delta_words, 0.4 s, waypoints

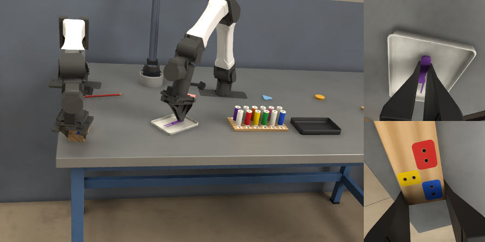R -253 672 1158, 0 100 1, 100 0 -1, 50. L 70 671 1343, -15 98 -16, 69 -1 -72, 12. Camera 690, 5 45 89, 99 -11 0

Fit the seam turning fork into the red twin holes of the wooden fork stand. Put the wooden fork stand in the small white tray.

R up 4 tipaway 0 close 10 L left 8 up 24 near 9 ccw 2 tipleft 2 close 10
